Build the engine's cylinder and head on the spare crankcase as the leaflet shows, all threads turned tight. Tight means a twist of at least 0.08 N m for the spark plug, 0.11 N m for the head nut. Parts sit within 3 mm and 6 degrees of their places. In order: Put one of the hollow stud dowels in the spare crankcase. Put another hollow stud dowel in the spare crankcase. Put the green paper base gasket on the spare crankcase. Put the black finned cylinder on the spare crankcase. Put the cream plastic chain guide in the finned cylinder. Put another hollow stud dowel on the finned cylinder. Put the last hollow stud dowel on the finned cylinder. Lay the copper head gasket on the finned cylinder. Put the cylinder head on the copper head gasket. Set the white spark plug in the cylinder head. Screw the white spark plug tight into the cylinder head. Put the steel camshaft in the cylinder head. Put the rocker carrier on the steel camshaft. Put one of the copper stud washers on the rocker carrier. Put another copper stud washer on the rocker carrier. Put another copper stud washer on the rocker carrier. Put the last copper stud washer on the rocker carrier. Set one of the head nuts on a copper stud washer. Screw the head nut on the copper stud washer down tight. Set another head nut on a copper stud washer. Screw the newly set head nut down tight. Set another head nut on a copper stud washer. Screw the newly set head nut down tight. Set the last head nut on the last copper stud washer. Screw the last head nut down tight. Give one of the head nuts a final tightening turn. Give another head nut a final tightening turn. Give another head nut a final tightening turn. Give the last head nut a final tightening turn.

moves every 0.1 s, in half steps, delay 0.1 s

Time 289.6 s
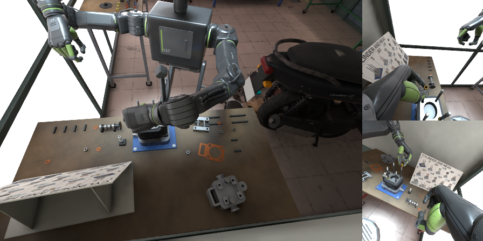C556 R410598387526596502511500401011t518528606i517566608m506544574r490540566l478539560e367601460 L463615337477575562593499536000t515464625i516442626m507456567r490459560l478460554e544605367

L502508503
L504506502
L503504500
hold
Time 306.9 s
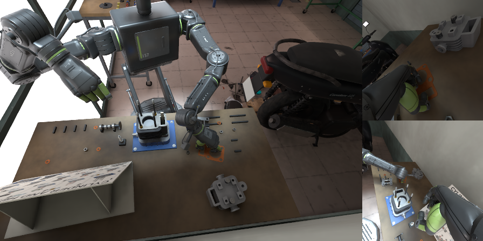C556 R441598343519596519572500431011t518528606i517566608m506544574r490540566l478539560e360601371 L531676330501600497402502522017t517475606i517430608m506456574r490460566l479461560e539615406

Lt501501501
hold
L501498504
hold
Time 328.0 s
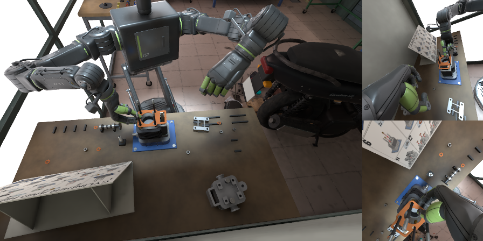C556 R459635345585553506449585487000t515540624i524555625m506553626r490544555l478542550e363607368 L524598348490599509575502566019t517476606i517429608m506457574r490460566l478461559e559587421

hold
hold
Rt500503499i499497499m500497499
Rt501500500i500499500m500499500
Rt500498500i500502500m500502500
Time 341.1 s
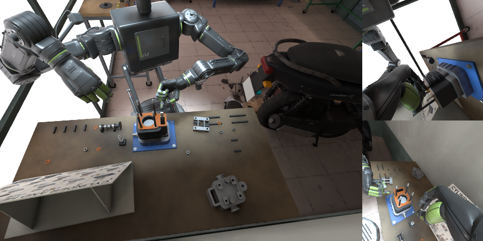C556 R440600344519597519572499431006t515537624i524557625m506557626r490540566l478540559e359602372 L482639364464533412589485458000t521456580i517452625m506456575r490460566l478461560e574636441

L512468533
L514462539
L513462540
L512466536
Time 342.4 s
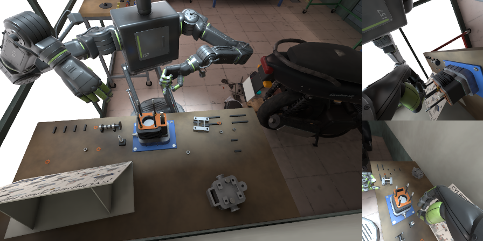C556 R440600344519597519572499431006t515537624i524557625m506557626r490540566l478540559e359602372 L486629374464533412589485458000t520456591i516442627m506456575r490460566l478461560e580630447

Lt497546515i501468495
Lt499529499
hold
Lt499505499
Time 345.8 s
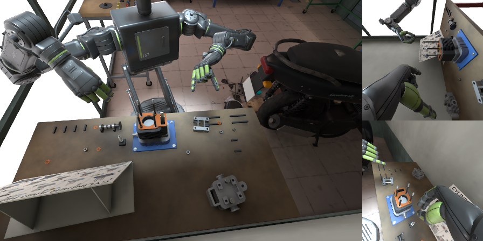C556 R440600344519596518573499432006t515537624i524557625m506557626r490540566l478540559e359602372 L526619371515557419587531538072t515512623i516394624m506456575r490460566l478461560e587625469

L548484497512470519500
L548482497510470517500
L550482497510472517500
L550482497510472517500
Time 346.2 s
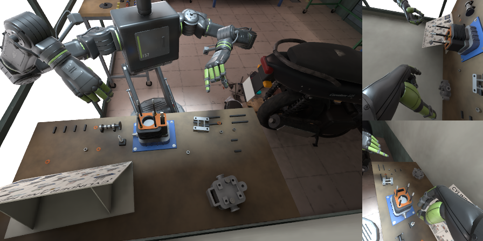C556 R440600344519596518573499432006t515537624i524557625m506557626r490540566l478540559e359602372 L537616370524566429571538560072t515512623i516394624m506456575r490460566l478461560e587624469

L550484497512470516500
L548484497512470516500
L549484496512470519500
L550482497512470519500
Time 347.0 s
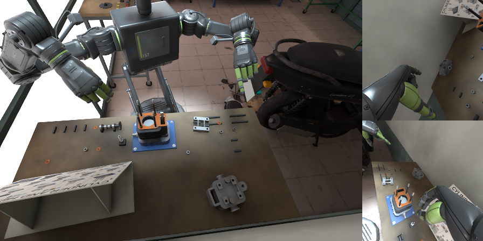C556 R440600344519596518573499432006t515537624i524557625m506557626r490540566l478540559e359602372 L559610368530584455527538589072t515512623i516394624m506456575r490460566l478461560e587618464

L550484497510470517500
L552484496510470517500
L552484496512472516500
L552484496512470516500
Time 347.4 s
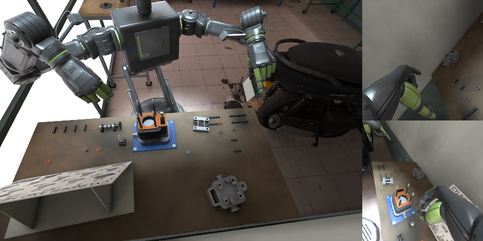C556 R440600344519596518573499432006t515537624i524557625m506557626r490540566l478540559e359602372 L570608367527592470501531595072t515512623i516394624m506456575r490460566l478461560e587614459

L550482497510470517500
L553482498510470517500
L553484498510472517500
L553484498510470517500
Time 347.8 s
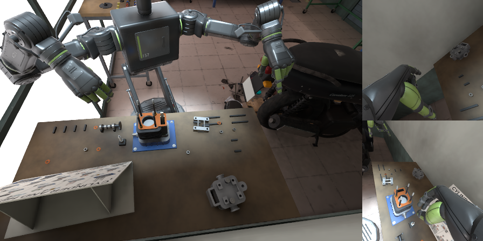C556 R440600344519596518573499432006t515537624i524557625m506557626r490540566l478540559e359602372 L581605366519597484477521595072t515512623i516394624m506456575r490460566l478461560e585610453

L549486498512472516500
L546486498511474514500
L539488498507478512500
L530490500504482509500
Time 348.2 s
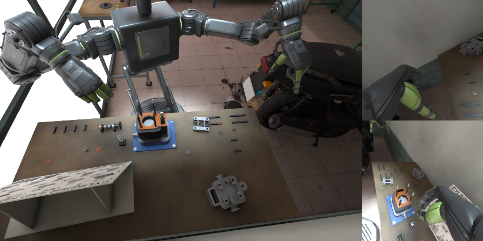C556 R440600344519596518573499432006t515537624i524557625m506557626r490540566l478540559e359602372 L592602366509600496455508589072t515512623i516394624m506456575r490460566l478461560e582604447

L523492500505486506500
L514494502502492503500
L506496501501496502500
hold
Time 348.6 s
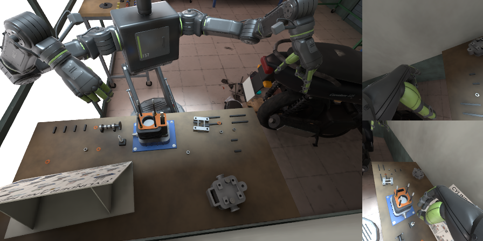C556 R440600344519596518573499432006t515537624i524557625m506557626r490540566l478540559e359602372 L597601365503600500446502584072t515512623i516394624m506456575r490460566l478461560e580600444

hold
hold
hold
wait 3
B501502496
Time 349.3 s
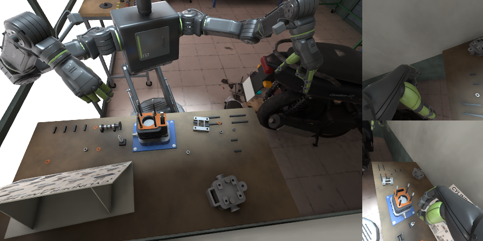C556 R440600344519596518573499432006t515537624i524557625m506557626r490540566l478540559e359602372 L597601365503600500445501584072t515512623i516394624m506456575r490460566l478461560e580600444

B502506487
B505511474
B507517462
B509521451
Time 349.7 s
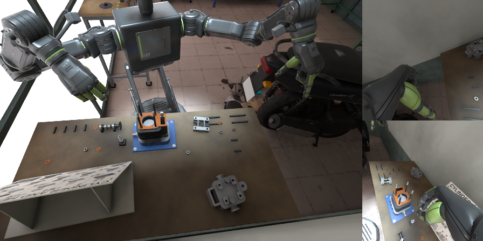C556 R437600345520596517569499428006t515537624i524557625m506557626r490540566l478540559e358602376 L595601358503600500450502587072t515512623i516394624m506456575r490460566l478461560e582600439

B511525442
B513528435
B515531429
B515532425
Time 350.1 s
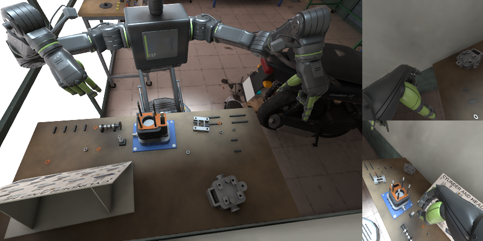C556 R429600350523596513555499417006t515537624i524557625m506557626r490540566l478540559e356602394 L586601335503600500466501594072t515512623i516394624m506456575r490460566l478461560e587600419

B516533423
B515533423
B515532425
B514530430
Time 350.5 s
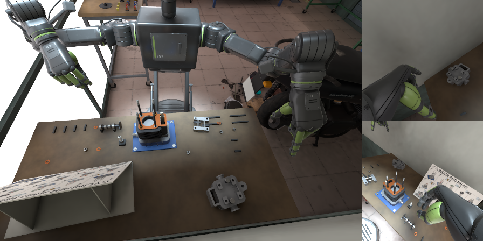C556 R419600359525596508535499406006t515537624i524557625m506557626r490540566l478540559e358602418 L569601308503600499489501599072t515512623i516394624m506456575r490460566l478461560e589600389

L500496503 B513527437
B511523445
B509519454
B506515465
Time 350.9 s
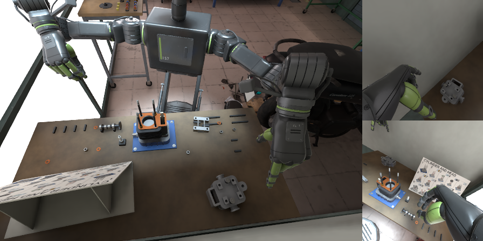C556 R413600368526596503517499401006t515537624i524557625m506557626r490540566l478540559e364602438 L551601289503600499507501600072t515512623i516394624m506456575r490460566l478461560e585600365

B504510478
B502505490
hold
hold
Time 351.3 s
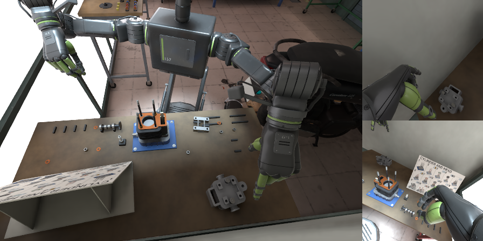C556 R412600371526596502511499401006t515537624i524557625m506557626r490540566l478540559e368602445 L545601285503600498513501599072t515512623i516394624m506456575r490460566l478461560e583600356

hold
hold
hold
hold
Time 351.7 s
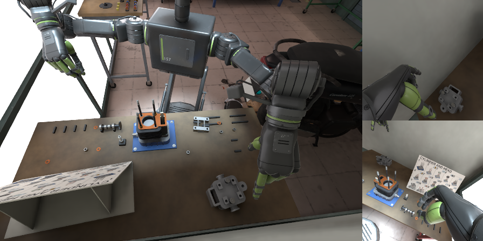C556 R411600371526596502511499401006t515537624i524557625m506557626r490540566l478540559e368602445 L545601285503600498513501599072t515512623i516394624m506456575r490460566l478461560e583600356

hold
hold
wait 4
L502514503
L502536503
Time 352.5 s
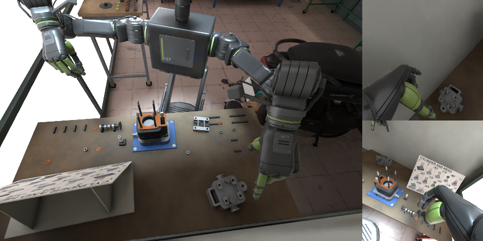C556 R411600371526596502511499401006t515537624i524557625m506557626r490540566l478540559e368602445 L545601285503600498513502599072t515512623i516394624m506456575r490460566l478461560e583600356

L504558502
L506574501
L506584501
L506590501
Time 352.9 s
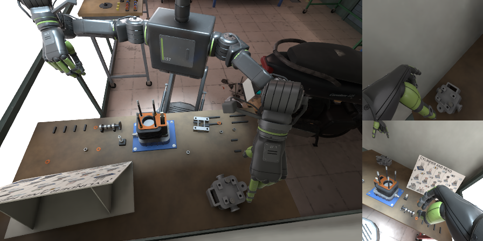C556 R411600371526596502511499401006t515537624i524557625m506557626r490540566l478540559e368602445 L545615285503600498513502599072t515512623i516394624m506456575r490460566l478461560e587608357

L503590500
L503588500
L504584502e524534519
L504580502e522530519
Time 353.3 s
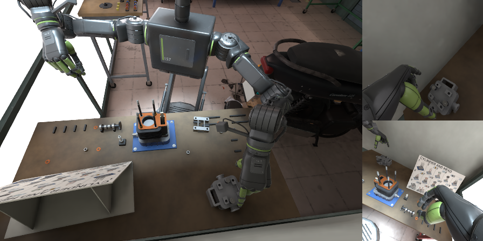C556 R411600371526596502511499401006t515537624i524557625m506557626r490540566l478540559e368602445 L546635285503600498513501599072t515512623i516394624m506456575r490460566l478461560e592619360

L504566502
L501552502
L501536502
L501522502
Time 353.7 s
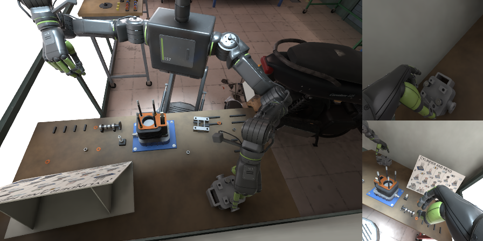C556 R412600371526596502511499401006t515537624i524557625m506557626r490540566l478540559e368602445 L546649285503600498513501599072t515512623i516394624m506456575r490460566l478461560e596625364

L501508502
hold
hold
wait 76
L501508502499498498500
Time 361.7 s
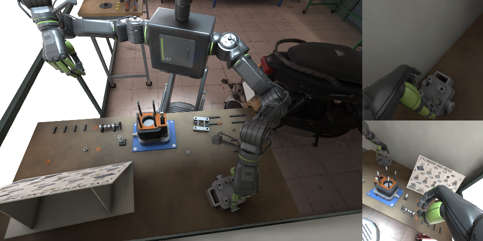C556 R411600371526596502511499401006t515537624i524557625m506557626r490540566l478540559e368602445 L546651285503600498513501599072t515512623i516394624m506456575r490460566l478461560e596626364

L501518502
L501530502
L501536502499500498500
L502532506
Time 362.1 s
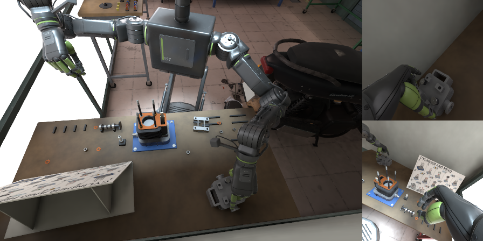C556 R411600371526596502511499401006t515537624i524557625m506557626r490540566l478540559e368602445 L546656285503600498512502599072t515512623i516394624m506456575r490460566l478461560e596628365

L502522513t500490502i499510502
L502510516
L502504516i499509501
Lt500495500i500502501
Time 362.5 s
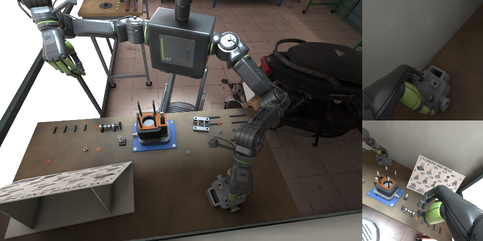C556 R412600370526596502511499401006t515537624i524557625m506557626r490540566l478540559e368602445 L547660287504600497512502599061t515504625i515399625m506456575r490460566l478461560e598630367

hold
L501498504t500496500
Lt500495500i500503501
Lt500495500i500503501
Lt500495500
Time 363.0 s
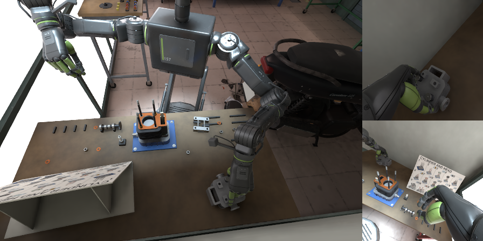C556 R411600371526596502511499401006t515537624i524557625m506557626r490540566l478540559e368602445 L547660288504600497512502599057t515499624i515398625m506456575r490460566l478461560e599630367

Lt500495500i500502501
Lt500495500i500501500
Lt500495500i501500500
Lt500495500
Lt501490500i501509502m500500499
Lt502470497i501531504m500500497r500500497l501499498
Lt504452489i503550499
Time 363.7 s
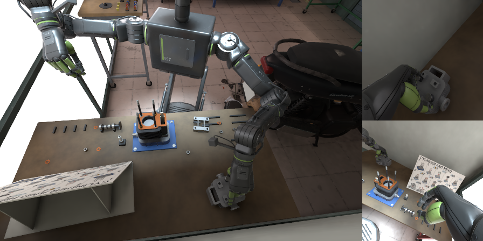C556 R411600371526596502511499401006t515537624i524557625m506557626r490540566l478540559e368602445 L547660288504600497512502599053t515495624i515398625m506456574r490460566l478461560e599630367

Lt504447485i503554496m500500497r500500497l501500497
Lt505446485m500500497r500500497l501500497
Lm500500497
Lt505449485i503553495m500500497r500500497l500500498
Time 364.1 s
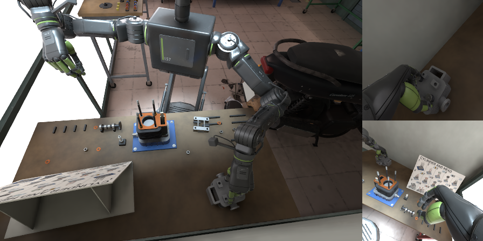C556 R411600371526596502511499401006t515537624i524557625m506557626r490540566l478540559e368602445 L547660288504600497512502599049t514492624i515402626m506456570r490460562l479461556e599630367

Lm500500497r500500497l500500498
hold
Lt505452486i504555496m500500497r500499497l500499498
hold
